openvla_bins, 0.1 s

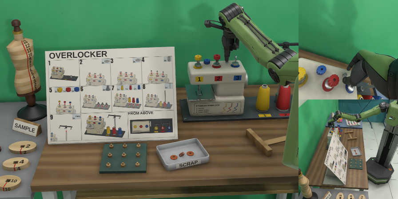R 305 -170 1587, 3 88 48, 30 -47 83, 14, tips 15 26 125, 15 67 125, 6 43 74, -10 40 66. Base. Camera 856, -3 -87 -48

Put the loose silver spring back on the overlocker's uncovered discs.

128 130 129 128 128 128 36 128 128 128 128 128 128 128 128 128 128 128 128 128 128 128
